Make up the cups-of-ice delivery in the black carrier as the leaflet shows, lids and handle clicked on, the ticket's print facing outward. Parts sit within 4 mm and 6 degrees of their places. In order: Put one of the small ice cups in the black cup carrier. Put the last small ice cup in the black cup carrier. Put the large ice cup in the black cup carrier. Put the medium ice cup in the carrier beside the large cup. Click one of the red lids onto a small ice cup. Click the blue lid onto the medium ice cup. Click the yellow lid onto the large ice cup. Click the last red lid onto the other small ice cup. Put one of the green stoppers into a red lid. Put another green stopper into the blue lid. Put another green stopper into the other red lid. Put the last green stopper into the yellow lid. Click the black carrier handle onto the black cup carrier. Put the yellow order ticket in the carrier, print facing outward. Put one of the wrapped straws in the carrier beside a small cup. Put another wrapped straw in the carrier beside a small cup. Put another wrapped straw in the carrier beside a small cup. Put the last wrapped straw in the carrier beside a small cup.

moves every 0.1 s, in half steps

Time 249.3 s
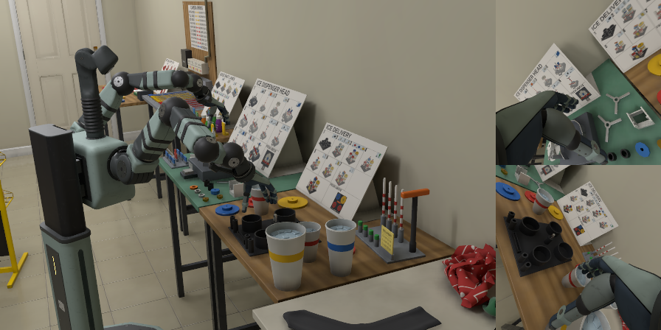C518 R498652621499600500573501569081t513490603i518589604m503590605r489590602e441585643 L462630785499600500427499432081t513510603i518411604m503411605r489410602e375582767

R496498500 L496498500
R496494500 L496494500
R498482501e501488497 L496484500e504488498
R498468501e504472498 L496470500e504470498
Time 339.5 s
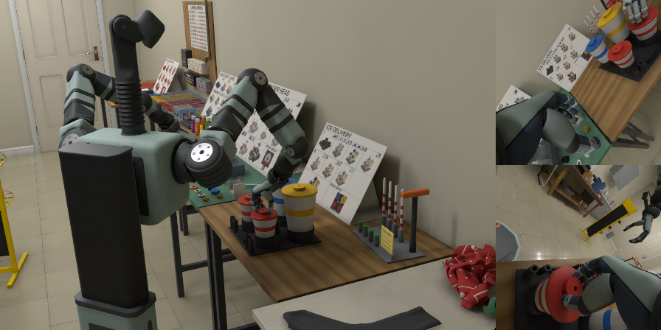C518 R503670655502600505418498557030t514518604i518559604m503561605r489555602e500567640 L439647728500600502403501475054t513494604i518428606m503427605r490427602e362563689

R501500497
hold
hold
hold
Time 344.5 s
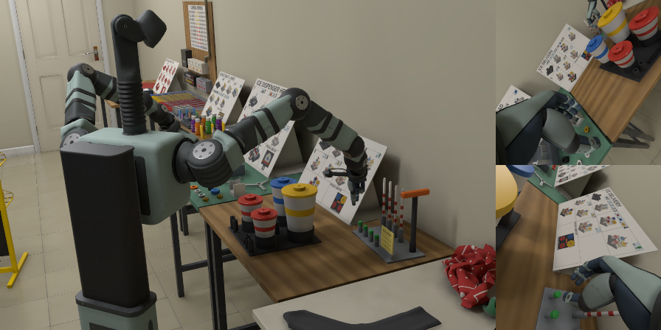C518 R579674670500600500529500596022t512522605i520557605m505556605r492534555e528580624 L439646728500600502403501474054t513494604i518428606m503427605r490427602e362563689

R530560505502526499500
R517538503502516499500
R507520501499508498500
R502508499499504498500
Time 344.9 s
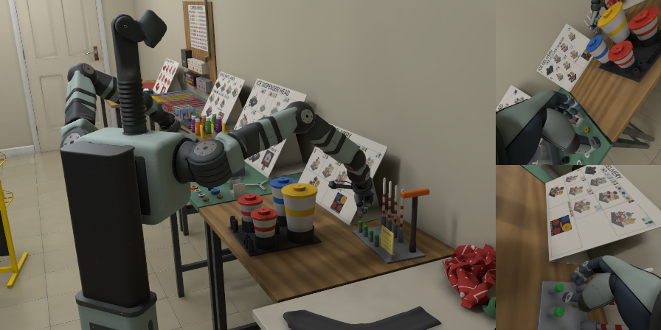C518 R585684671500600500542500591022t512522605i520557605m505557605r492534555e530589625 L439646728500600502403501474054t513494604i518428606m503427605r490427602e362563689

hold
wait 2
R497498499
R496498500
hold
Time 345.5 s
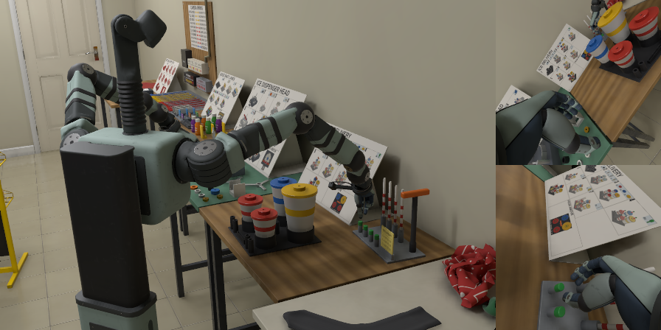C518 R585684671500600500542500591022t512522605i520557605m505557605r492534555e530589626 L439646728500600502403501474054t513494604i518428606m503427605r490427602e362563689

hold
hold
R493512504
R491526509
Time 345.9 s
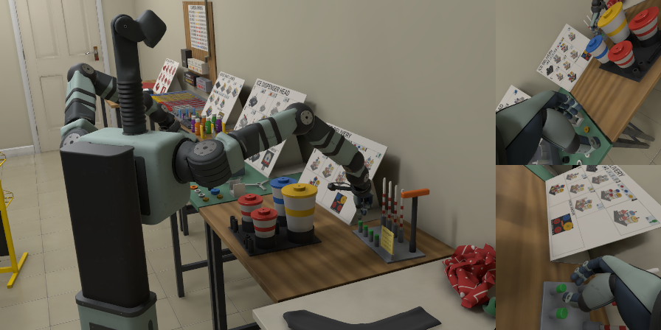C518 R584686672500600500542500591022t512522605i520557605m505557605r492534555e530590626 L439646728500600502403501474054t513494604i518428606m503427605r490427602e362563689

R492534506
R496528502
R497518499
R497508499
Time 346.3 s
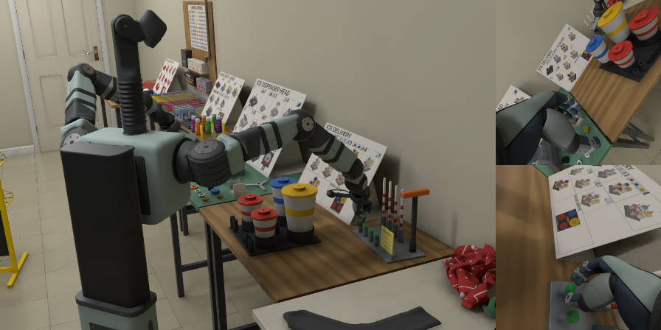C518 R583691673500600500542500591022t512522605i520557605m505557605r492534555e531595627 L439646728500600502403501474054t513494604i518428606m503427605r490427602e362563689

hold
hold
hold
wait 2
R500500496501500502500t500505500i500497500m500497500
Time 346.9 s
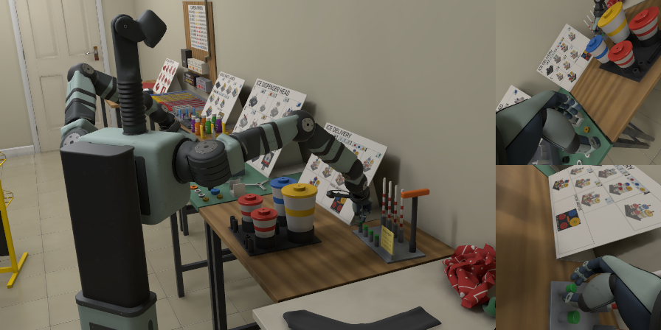C518 R583692673500600500542500591022t512522605i520557605m505557605r492534555e531595627 L439646728500600502403501474054t513494604i518428606m503427605r490427602e362563689

Rt500506500i500496500m500495500
R500500496t500506500i500496500
Rt500505500i500496500m500495500
Rt500505500i500496500m500495500
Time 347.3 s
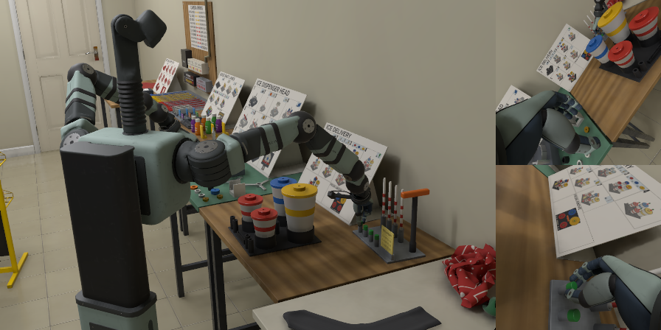C518 R584692672499600500542500591012t513528605i520552605m505552605r492534555e531596626 L439646728500600502403501474054t513494604i518428606m503427605r490427602e362563689

Rt500500499i500496500m500495500
Ri500495500m500501500
Rt500506498i500499499m500498499
Rt501510498r500500498
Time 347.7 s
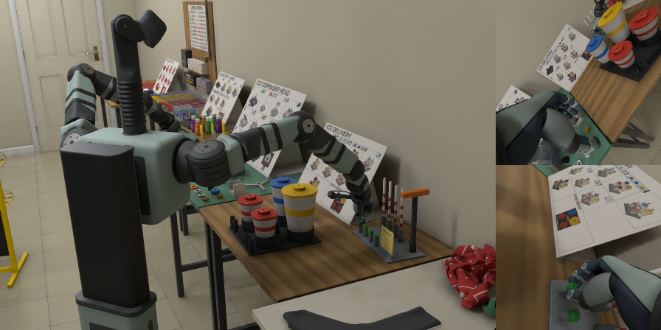C518 R584692672499600500542500591009t512528604i520550605m506550605r492534555e531596626 L439646728500600502403501474054t513494604i518428606m503427605r490427602e362563689

Rt501508499
Rt501506499r500500497
Rt501505499i499498500
R498494501r500500498
